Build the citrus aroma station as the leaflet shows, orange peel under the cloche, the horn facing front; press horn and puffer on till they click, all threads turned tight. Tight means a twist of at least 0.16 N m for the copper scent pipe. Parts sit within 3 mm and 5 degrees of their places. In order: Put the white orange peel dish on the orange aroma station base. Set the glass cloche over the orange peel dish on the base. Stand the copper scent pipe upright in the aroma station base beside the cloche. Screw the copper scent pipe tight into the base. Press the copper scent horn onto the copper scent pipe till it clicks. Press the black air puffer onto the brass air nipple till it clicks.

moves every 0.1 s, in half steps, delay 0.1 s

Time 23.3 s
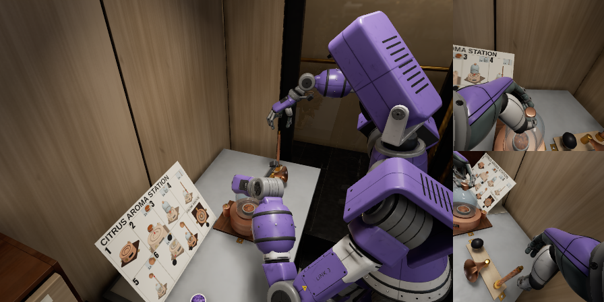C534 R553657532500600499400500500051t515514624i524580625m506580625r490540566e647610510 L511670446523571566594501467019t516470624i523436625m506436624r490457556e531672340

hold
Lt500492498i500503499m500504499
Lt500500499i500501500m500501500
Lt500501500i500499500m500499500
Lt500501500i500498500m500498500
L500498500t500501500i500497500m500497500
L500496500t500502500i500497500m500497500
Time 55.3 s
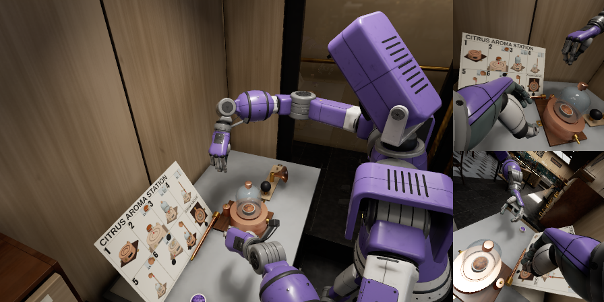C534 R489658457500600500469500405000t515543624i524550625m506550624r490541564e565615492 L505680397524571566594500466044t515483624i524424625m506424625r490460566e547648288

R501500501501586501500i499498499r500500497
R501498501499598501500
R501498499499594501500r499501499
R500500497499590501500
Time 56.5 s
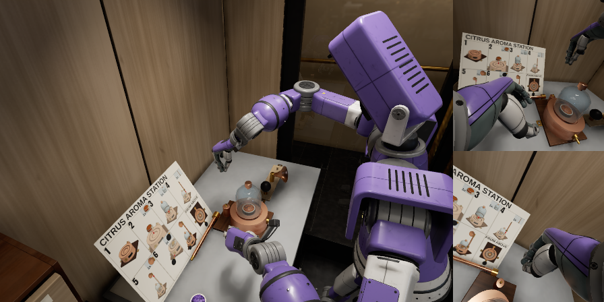C534 R489658457499600500415500552000t515541624i524550625m506550625r489542560e566607493 L505680397524571566594500466044t515483624i524424625m506424625r490460566e547648288

R500500500501606499500e436486418
R501502499500606497500e442476412
R501498499501604499500e449470408
R501500499501582499500e464480427
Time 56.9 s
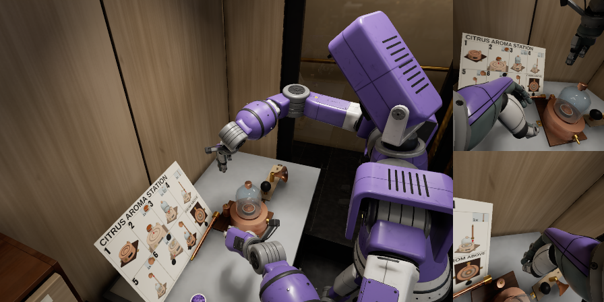C534 R489659458499600500483500598000t515541624i524550625m506550625r489542560e554603477 L505680397524571566594500466044t515483624i524424625m506424625r490460566e547648288

R501498499500538500500
hold
R501498501500500500500
hold
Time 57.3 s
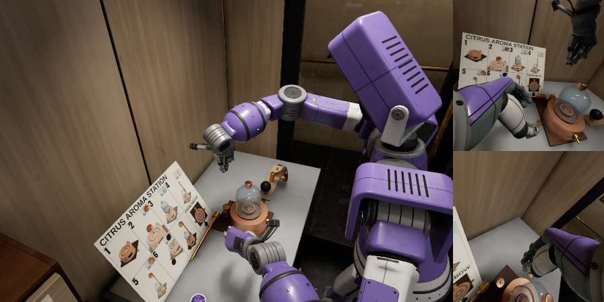C534 R489659458499600500519500598000t515541624i524550625m506550625r489542560e549600468 L505680397524571566594500466044t515483624i524424625m506424625r490460566e547648288

R499500499t500501500i500501500m500502500r500500501
R499502499500496500500t500491501i502511501m501512501r501499503
R500502500500472500500t500481501i501518501m500518500r501499505
R500500500500434500500t500479500i500520500m500521500r500499505
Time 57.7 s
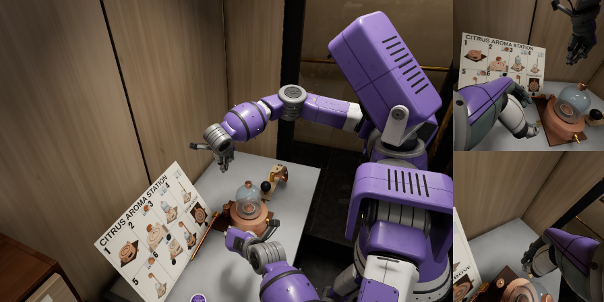C534 R489658457499600500519500598000t515540624i524553625m506554625r490541561e549600468 L505680397524571566594500466044t515483624i524424625m506424625r490460566e547648288

R501498501501406499500i499515500e543474566
R501500501501396499500i499508499
R500500500499396499500
R500502500499394499500e564494577
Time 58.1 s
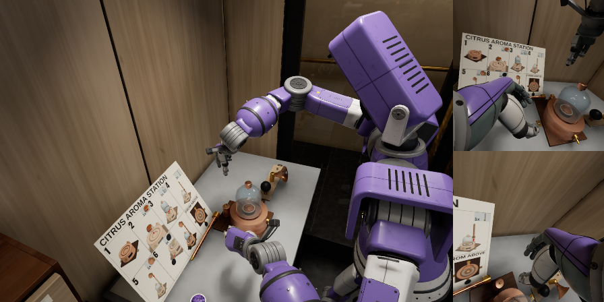C534 R489658458500600501462499592039t515520624i524574626m506574625r490540566e557596480 L505680397524571566594500466044t515483624i524424625m506424625r490460566e547648288

R501498501499394499500
R501498501500394500500e566506564
R502496511499422501500
R506494530499460501500
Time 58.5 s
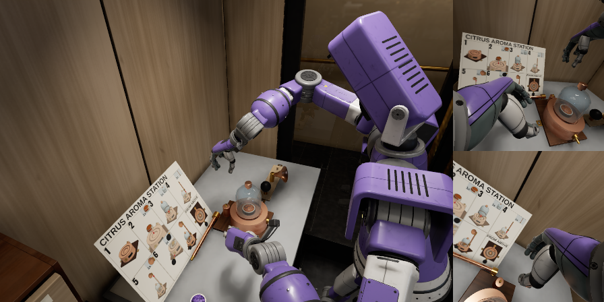C534 R489658457500600501409500541040t515519624i524575625m506575625r490540566e569596494 L505680397524571566594500466044t515483624i524424625m506424625r490460566e547648288

R506502543492486497500
R506520546483488494500
R501538534478484493500
R494552517474480492500
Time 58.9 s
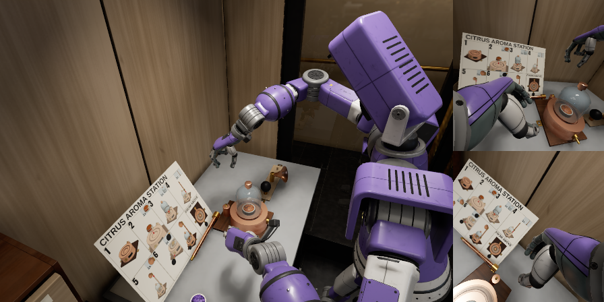C534 R490659464502600496402503520040t515519624i524575625m506575625r490540566e577599501 L505680397524571566594500466044t515483624i524424625m506424625r490460566e547648288

R489558499474478492500e494542503
R487562495474476492500e487546495
R489562494472476490500
R490562495472476490500
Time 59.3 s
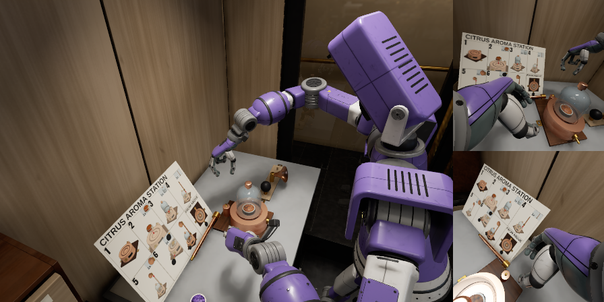C534 R489669466509598481401510506040t515519624i524575625m506575625r490540566e577608502 L505680397524571566594500466044t515483624i524424625m506424625r490460566e547648288

R490564495472476490500
R487564495472476490500
R489562494474476492500
R490560492476478492500
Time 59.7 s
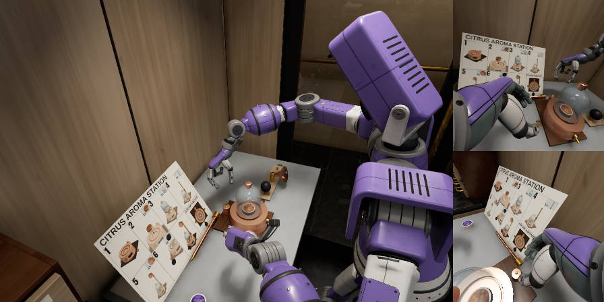C534 R487683464523590463403518483040t515519624i524575625m506575625r490540566e571623497 L505680397524571566594500466044t515483624i524424625m506424625r490460566e547648288

R495554491481482493500
R498546489485486495500
R503538489490492498500
R506536486496496498500
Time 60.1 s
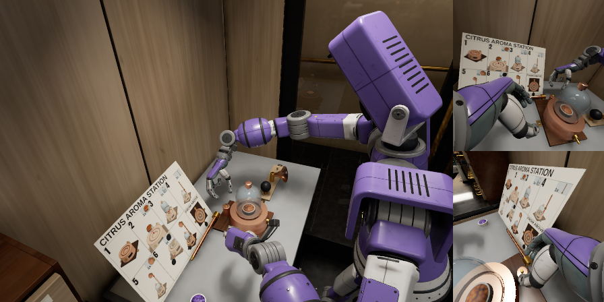C534 R486694461533582453407519468041t515519624i524575625m506575625r490540566e563633486 L505680397524571566594500466044t515483624i524424625m506424625r490460566e547648288

R509532486499498499500
R509528483
R508520490
R504508496
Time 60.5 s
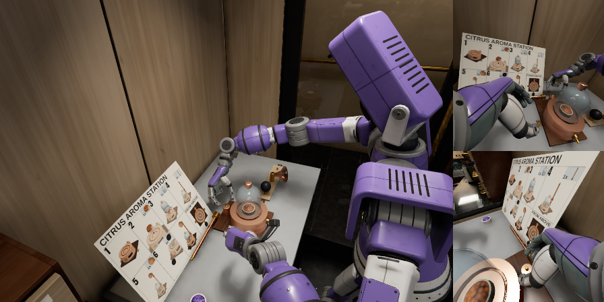C534 R488700459535580452408519465041t515519624i524575625m506575625r490540566e563638483 L505680397524571566594500466044t515483624i524424625m506424625r490460566e547648288

hold
R500500500t500501500
Rt500507500i500495500m500494500
Rt500512500i500489500m500488500
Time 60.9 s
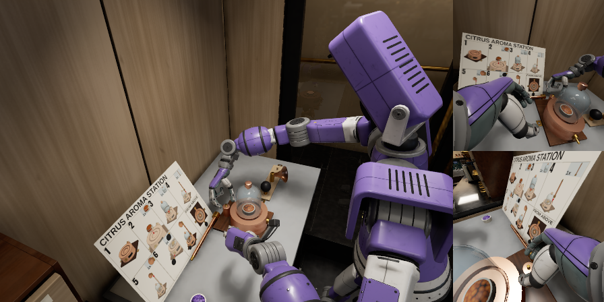C534 R488702458535581452408519465040t515519624i524575625m506575625r490540566e563638483 L505680397524571566594500466044t515483624i524424625m506424625r490460566e547648288

Rt500511500i500489500m500488500
Ri500492500m500496500
Rt501507498i500497499m500496498r500500499
Rt500499500i500499500m500497500r501500500
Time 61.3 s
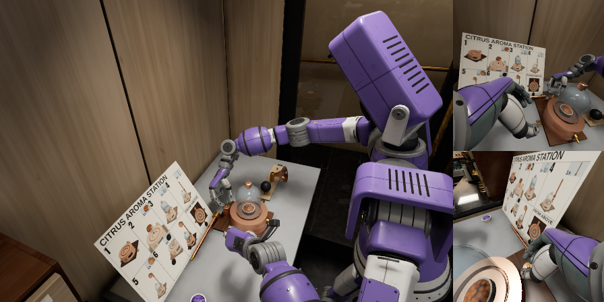C534 R489702458535581452408519465016t515531624i524563625m506563625r490540566e563638483 L505680397524571566594500466044t515483624i524424625m506424625r490460566e547648288

Rt500502500i500497500
Ri500497501m500498501
Rt500506498i499497499m500497498r500500499
Rt502518494i499492497m500490496r499500497
